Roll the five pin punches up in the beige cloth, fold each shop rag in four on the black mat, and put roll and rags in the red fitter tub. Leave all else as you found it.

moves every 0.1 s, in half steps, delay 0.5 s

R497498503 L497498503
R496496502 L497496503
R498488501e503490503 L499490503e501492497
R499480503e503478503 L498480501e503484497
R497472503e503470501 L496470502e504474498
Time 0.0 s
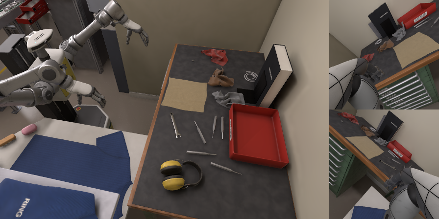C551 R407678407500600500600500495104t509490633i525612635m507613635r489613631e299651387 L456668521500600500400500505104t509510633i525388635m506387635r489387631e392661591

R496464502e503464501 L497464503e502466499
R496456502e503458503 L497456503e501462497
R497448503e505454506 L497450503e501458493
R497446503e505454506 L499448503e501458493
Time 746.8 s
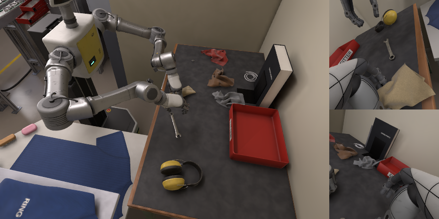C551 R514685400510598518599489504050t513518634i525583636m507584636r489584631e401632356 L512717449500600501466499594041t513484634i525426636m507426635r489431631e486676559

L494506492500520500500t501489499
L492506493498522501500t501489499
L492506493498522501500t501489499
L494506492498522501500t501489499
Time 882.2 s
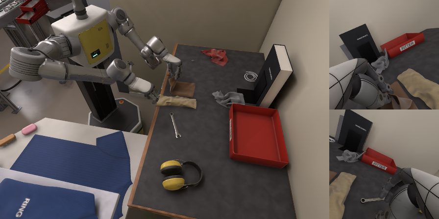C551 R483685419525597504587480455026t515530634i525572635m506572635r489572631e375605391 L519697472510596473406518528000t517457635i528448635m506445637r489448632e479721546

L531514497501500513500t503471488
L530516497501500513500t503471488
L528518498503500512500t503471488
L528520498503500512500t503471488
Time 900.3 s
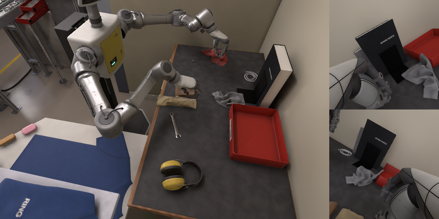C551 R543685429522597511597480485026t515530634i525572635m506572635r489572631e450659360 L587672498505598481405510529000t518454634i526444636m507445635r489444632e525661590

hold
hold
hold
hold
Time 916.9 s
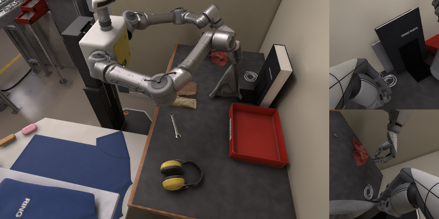C551 R591652455549587490533492594000t518546635i523558637m507554636r489551631e495629381 L597672509506598481403510520000t518454634i526444636m507445635r489444632e526661595

R479458512497508493500t503524489 Lt501497499
R480464509498506495500t503524489
R484472507498504495500t503524489
R488478503498504495500t503525490
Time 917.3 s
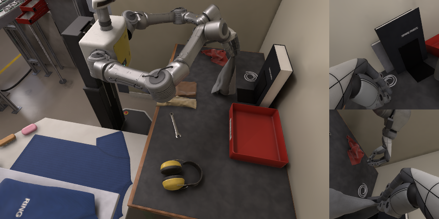C551 R587642459554583484539493592000t518546635i523558637m507554636r489551631e494623381 L597672509506598481403510520000t518454634i526444636m507445635r489444632e526661595

R492486502t503525490
Rt503525490
Rt503524489
Rt503524489
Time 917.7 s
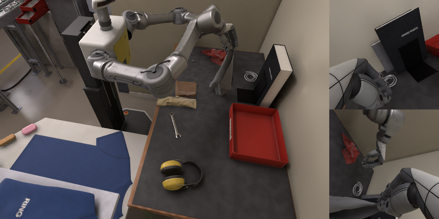C551 R583635461557580480543493590000t518546635i523558637m507554636r489551631e493619382 L597672509506598481403510520000t518454634i526444636m507445635r489444632e526661595

Rt503524489
R496498500t503525490
Rt503525490
Rt503525490
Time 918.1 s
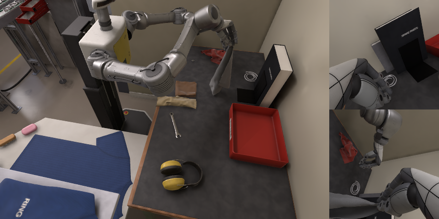C551 R583633461558579478544493590000t518546635i523558637m507554636r489551631e493618382 L597672509507598481403510520000t518454634i526444636m507445635r489444632e526661595

Rt503524489
Rt503524489
Rt503524489
Rt503525490
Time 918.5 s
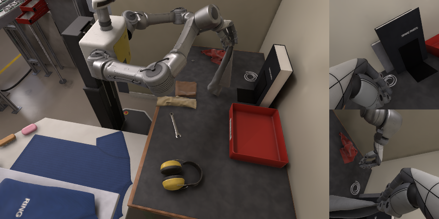C551 R582633462558579478544493590000t518546635i523558637m507554636r489551631e493618382 L597672509506598481403510520000t518454634i526444636m507445635r489444632e526661595

Rt503525490
Rt503525490
Rt503524489
Rt503524489
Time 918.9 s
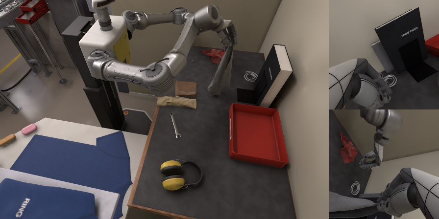C551 R582633462558579478544493590000t518546635i523558637m507554636r489551631e493618382 L597672509507598481403510520000t518454634i526444636m507445635r489444632e526661595

Rt503524489
Rt503525490
Rt503525490
Rt503525490
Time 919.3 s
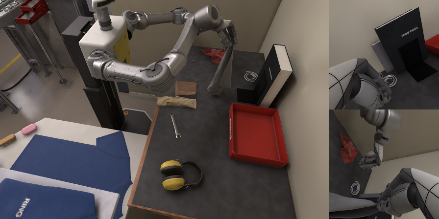C551 R582633462558579478544493590000t518546635i523558637m507554636r489551631e493618382 L597672509507598481403510520000t518454634i526444636m507445635r489444632e526661595

Rt503524489
Rt503524489
Rt503524489
Rt503525490
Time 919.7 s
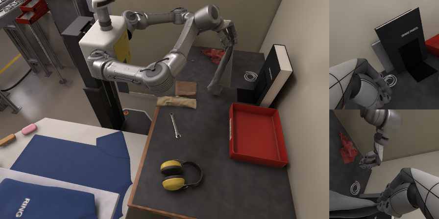C551 R582633462558579478544493590000t518546635i523558637m507554636r489551631e493618382 L597672509507598481403510520000t518454634i526444636m507445635r489444632e526661595

Rt503525490
Rt503525490
Rt503525489
Rt503524489
